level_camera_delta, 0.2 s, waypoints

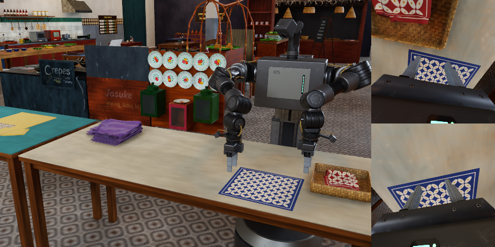R 209 629 1404, 0 100 0, 44 0 90, 59. L 509 589 1308, 1 100 0, -44 1 -90, 60. Base. Camera 689, 0 29 96, 100 0 0

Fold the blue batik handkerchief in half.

R506513492500500500500 L476524488499500500500 B500500500
